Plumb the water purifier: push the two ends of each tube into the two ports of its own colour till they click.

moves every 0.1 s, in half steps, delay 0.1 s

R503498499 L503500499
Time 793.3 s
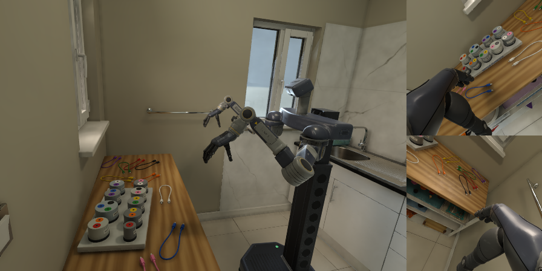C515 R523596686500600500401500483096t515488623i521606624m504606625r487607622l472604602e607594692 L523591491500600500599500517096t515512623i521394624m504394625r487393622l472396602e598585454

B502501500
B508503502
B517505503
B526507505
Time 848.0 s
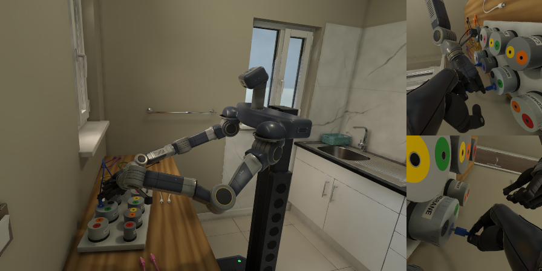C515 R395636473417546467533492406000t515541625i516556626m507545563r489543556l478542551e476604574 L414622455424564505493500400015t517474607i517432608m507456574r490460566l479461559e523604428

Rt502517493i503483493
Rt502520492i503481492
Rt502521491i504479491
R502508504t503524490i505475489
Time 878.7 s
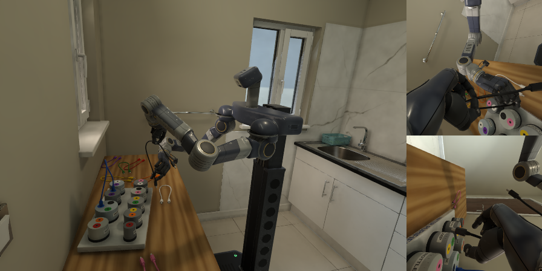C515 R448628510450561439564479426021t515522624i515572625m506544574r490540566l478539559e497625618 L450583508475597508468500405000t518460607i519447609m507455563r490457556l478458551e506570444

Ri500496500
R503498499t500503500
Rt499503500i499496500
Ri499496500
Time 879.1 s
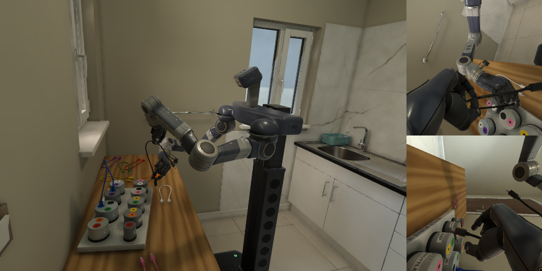C515 R448628510450561439564479426014t515526624i516568625m506544574r490540566l478539559e497625618 L450583508475597508468500405000t518460607i519447609m507455563r490457556l478458551e506570444

Rt500503500i500496500
Rt500503500i500495500
Rt500503500i500495500
Rt500503500i500495500
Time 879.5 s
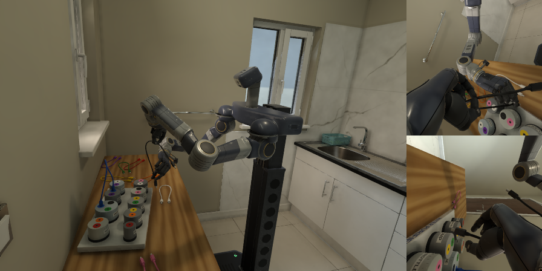C515 R448628510450561439564479426009t515529624i515564625m506544574r490540566l478539559e497625618 L450583508475597508468500405000t518460607i519447609m507455563r490457556l478458551e506570444

Rt500503500i501495500
Rt500503500i501495500
Rt500503500i501495500
Rt500503500i500495500
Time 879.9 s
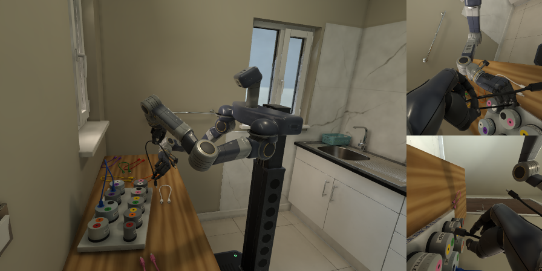C515 R448628510450561439564479426003t515533624i516558626m506544574r490540566l478539559e497625618 L450583508475597508468500405000t518460607i519447609m507455563r490457556l478458551e506570444

Rt500504500i500495500
Ri501495499
Rt500505500i501494499
Rt500506500i501494498
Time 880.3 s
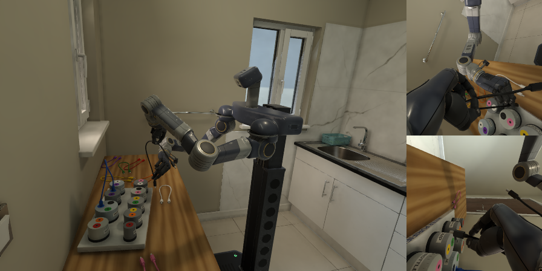C515 R448628510450561439564479426000t515535625i516553626m506544574r490540566l478539559e497625618 L450583508475597508468500405000t518460607i519447609m507455563r490457556l478458551e506570444

hold
Rt500504499i500497499
Rt501510497i502489497m500500499r500500499
Rt502518493i504480492m500500497r500500497l501500497
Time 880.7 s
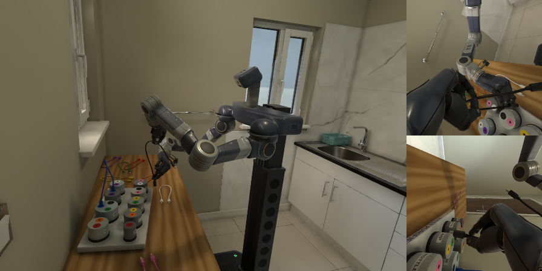C515 R448628510450561439564479426000t515537625i516554626m506544574r490540566l478539559e497625618 L450583508475597508468500405000t518460607i519447609m507455563r490457556l478458551e506570444

Rt503526489i505473488
R496498495502502501500m500500497r500500497 L501502494501500503500
R474498481503504502500m500500497r500500497l501501497 L495516472504504509500
R451498465505508503500m500500497 L488530449507508516500
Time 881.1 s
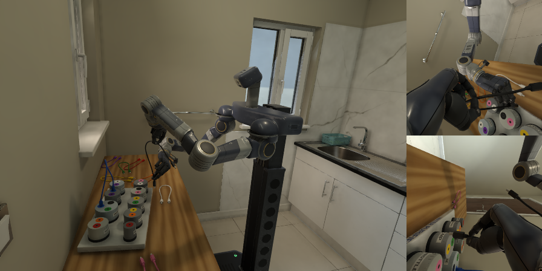C515 R447628510449561439564479426000t515536625i516553626m506544571r490540563l479539557e496625618 L450584508475596509468500405000t518460607i519447609m507455563r490457556l478458551e506571444

R435498449507512504500m500500497r500500497e441462462 L479542428510510522500
R425498443508514507500m500500497r500501497l500500498e436456454 L477550415513512526500
R423498442509514508500m500500497l500500498e441456445 L478552414514514529500
R425498443509514508500m500500497r500501497l500500498e448458438 L477552415514514529500
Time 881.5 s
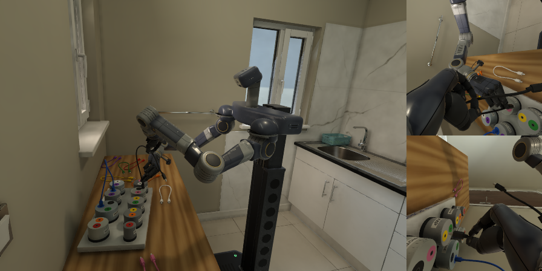C515 R433628500443563446558485420000t515536625i517553626m506544568r490540560l479540554e484617610 L444592494462591518461502408000t518460607i519447609m507455563r490457556l478458551e512580437

R424496444508514507500m500500497l500501498e453456434 L476550417512512528500
R426498448508512507500r500501498 L476552417512512528500
R432502454506510506500m500501498 L474552416512514528500
R441506459502508504500r500501499l500501499 L477552420512512528500
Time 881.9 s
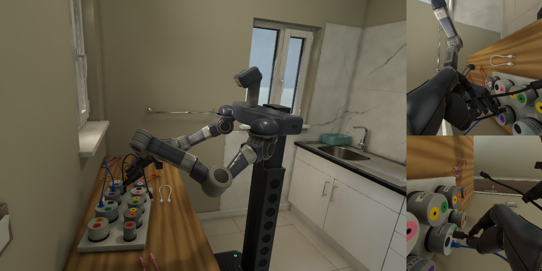C515 R416628489436563457551493414000t515536625i517553626m506544564r490541557l478541552e474608596 L438603476446578531452502412000t518460607i519447609m507455563r490457556l478458551e519591432

R450512467501504503500r500501499 L481542433509510524500
R463512476 L487530451506508517500
R483506490r499501499 L492514477
Rt502522492i504478491
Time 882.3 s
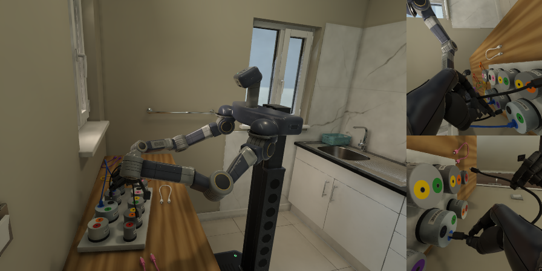C515 R404630481434563460548495413000t515536625i517553626m506545563r490542556l478542551e471604584 L433612461437565542445501417000t518460607i519447609m507455563r490457556l478458551e520594433

R502498504t501516495i503485495m500500499
Rt501514495i502487495
Rt501515495i502487495 L503498502500500500500
Rt499516495i500486495
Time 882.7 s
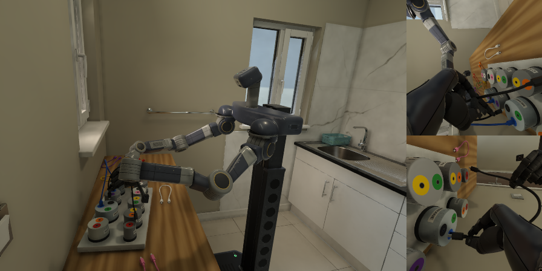C515 R403630481433563460548495413000t517535626i519552626m506545562r489543556l478542551e471604583 L432613461436565542444500417000t518460607i519447609m507455563r490457556l478458551e519594433

R503500502497500498500
R504500505491500495500
R505502507488500493500
R505504507484500491500t501516495
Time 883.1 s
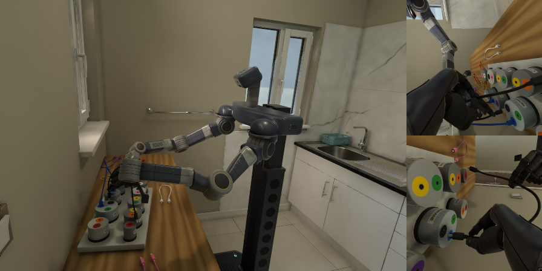C515 R404631481435563457548490413000t515536625i516552626m506545562r489543556l478542551e472606583 L432613460437564543444500417000t518460607i519447609m507455563r490457556l478458551e519594433

R504506505484500491500
R502508504490500494500
R503506502
R503502502
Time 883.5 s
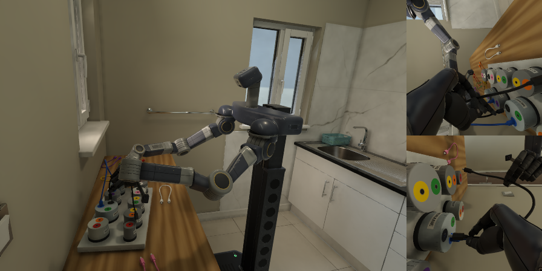C515 R404632481438562452548480414000t515536625i516552626m506545562r489543556l478542551e474609583 L432613461437564543444500417000t518460607i519447609m507455563r490457556l478458551e519594433

hold
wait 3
R502496504
hold
hold
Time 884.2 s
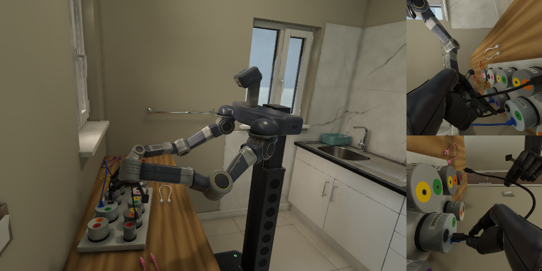C515 R404633481438562451547480414000t515536625i516552626m506545562r489543556l478542551e474610583 L432613461437564543444500417000t518460607i519447609m507455563r490457556l478458551e519594433

hold
R502504501501500494500
R501510503503500490500
R502512501503500495500
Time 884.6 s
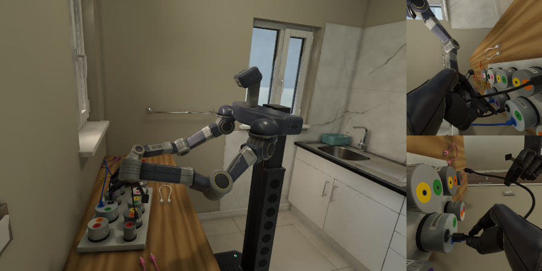C515 R404634481441565452547479414000t515536625i516552626m506545562r489543556l478542551e474609582 L432613461437564543444500417000t518460607i519447609m507455563r490457556l478458551e519594433

R502514501e498494496
Rt500514496i502488496m500500501e499498497
Rt501513496i502489496m500500502r500500502l501499502 Le498492499
R503508502m500499504r500499503l501499503
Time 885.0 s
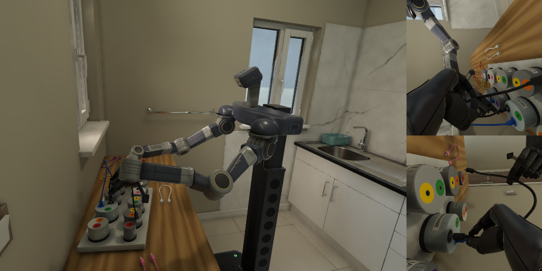C515 R404635481440565452547480414000t515536625i516552626m506545563r489543556l478542551e474608582 L433613461437564543444500417000t518460607i519447609m507455563r490457556l478458551e519594433

Rm500499504r500499504
Rm500499504l501499503
Rr500500502
Rm500500502r500500502
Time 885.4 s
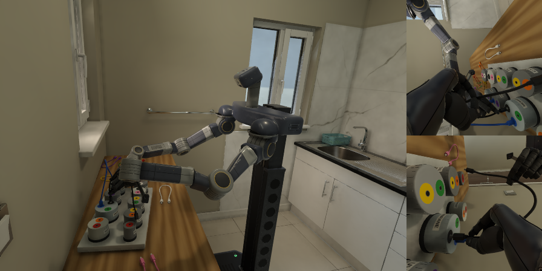C515 R404635481440565452547479414000t515536626i517552626m506544568r490542560l479540555e474609582 L432613461437564543444500417000t518460607i519447609m507455563r490457556l478458551e520593433

R502512504l500500501
R501518505m500500501
R501524505m500500501
R501528505
R500526504
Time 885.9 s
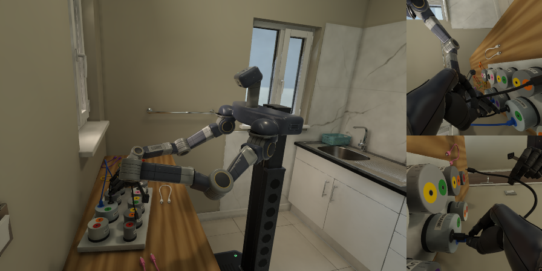C515 R404636481440564452547479414000t515536625i517552626m506544569r490542561l478540556e474609582 L433613461437564543444500417000t518460607i519447609m507455563r490457556l478458551e520593433

hold
Rt503512497
hold
hold
